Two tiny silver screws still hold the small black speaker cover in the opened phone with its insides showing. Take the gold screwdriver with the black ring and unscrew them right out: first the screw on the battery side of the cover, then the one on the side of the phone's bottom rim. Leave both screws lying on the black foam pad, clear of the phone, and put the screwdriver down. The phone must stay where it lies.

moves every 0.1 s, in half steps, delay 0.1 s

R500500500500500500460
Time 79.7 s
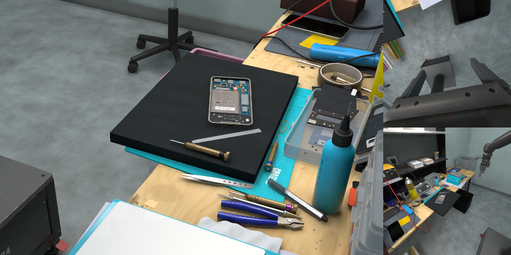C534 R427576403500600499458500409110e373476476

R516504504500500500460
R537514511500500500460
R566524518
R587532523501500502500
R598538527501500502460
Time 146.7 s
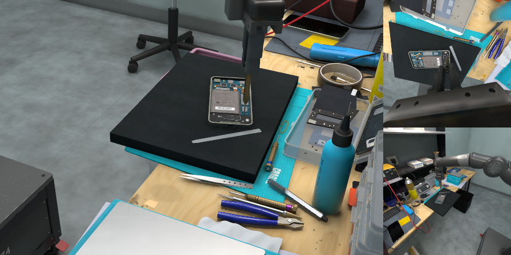C534 R526598443500600500495500400013e433531479

R498500500500612500500
R498500500500614500500
R499500498500614502500
R499498498500612502500
R498500500500612500500
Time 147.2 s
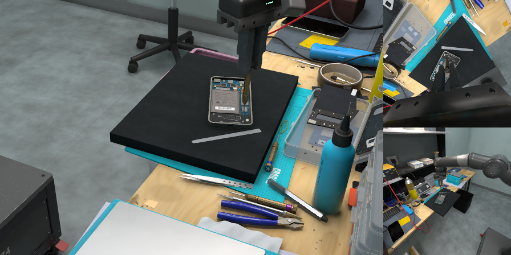C534 R526598442500600500411500454013e435531482

R498500500500614500500
R498500500500614500500
R500498502500612502500
R500498502500612502500
R500500502500614500500
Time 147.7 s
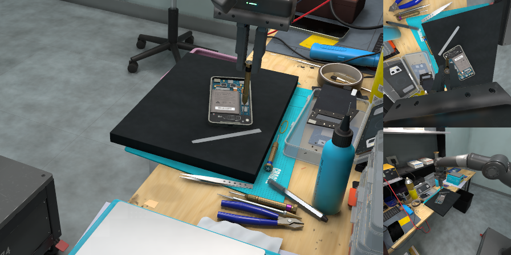C534 R526598442500600500416500554013e436530485

R498500500498614500500
R498498500500606502500
R500500500500566502500
R500500500500524500500
hold
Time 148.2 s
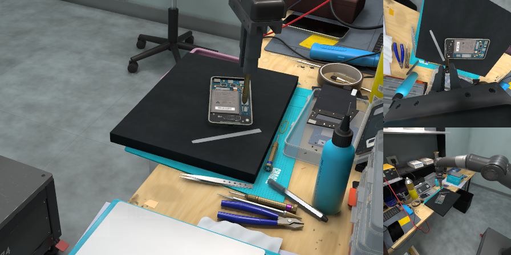C534 R526598443500600500481500598013e436531487

hold
R502506500
R502512500
R502514500
R500510502
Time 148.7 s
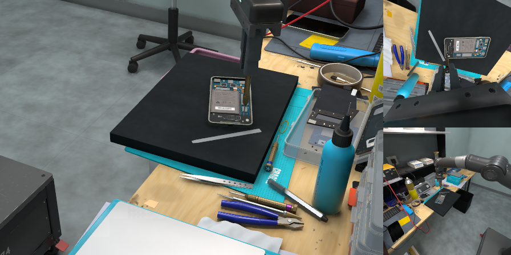C534 R526599443500600500482500598013e437531487

R500506502
hold
hold
hold
R500502500500454500500
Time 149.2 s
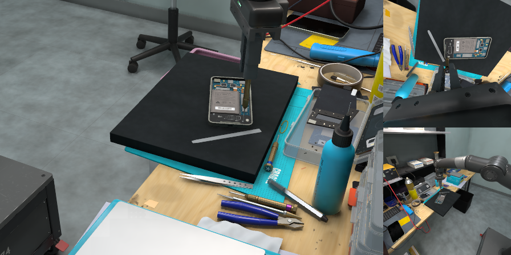C534 R526600443500600500482500598013e437531488

R498502500500408500500
R499502498500388500500
R499502498500386500500
R500502500500388500500
R500502500500388498500
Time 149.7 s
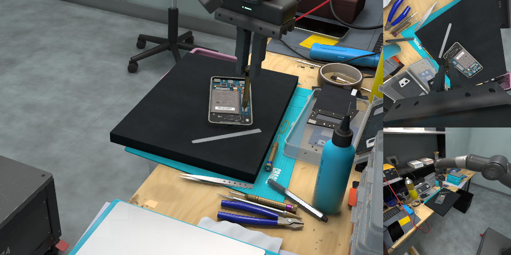C534 R526600443500600499409500542013e435530485

R500502500502386500500
R500502498502386500500
R500502498500388500500
R500502500500388498500
R500502500500386498500
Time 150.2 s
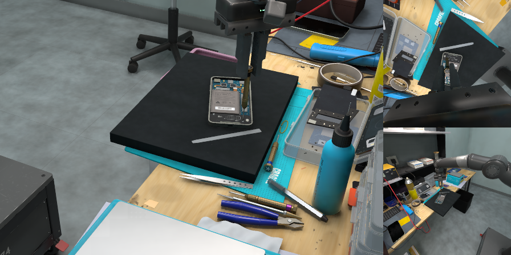C534 R526600443500600500418500443013e434530481

R500502500500386500500
R500502500500388500500
R500502500500388500500
R500502500500386500500
R500502500500386500500
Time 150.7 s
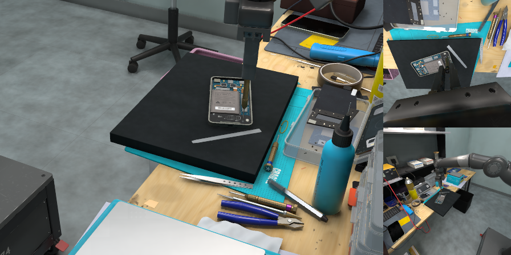C534 R526601443500600500498500400013e433530478

R500502500500388498500
R500502500500388498500
R500502502500386500500
R500502500500386500500
R500502500500386500500
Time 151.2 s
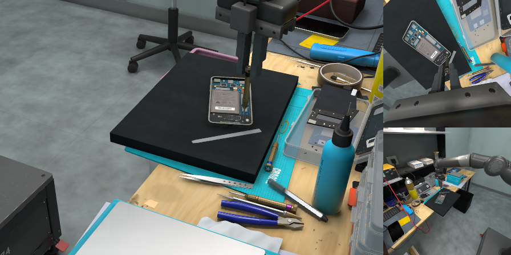C534 R526601443500600500586500449013e432531475

R498502501500388500500
R498502500500388498500
R498502500500386498500
R498502500500386500500
R498500500500394500500
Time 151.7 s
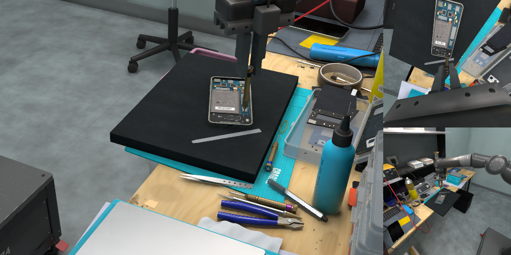C534 R526601443500600500582500558013e430531471

R498490500502434500500
R500480500500484500500
R500482500500542500500
R502492500500588500500
R502500500500610500500
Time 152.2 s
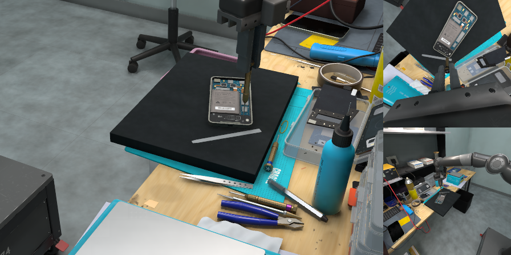C534 R526598443500600500584500555013e430531472

R501500502500612502500
R500498500500612502500
R502500500500614502500
R502498499500614500500
R500500500500612500500
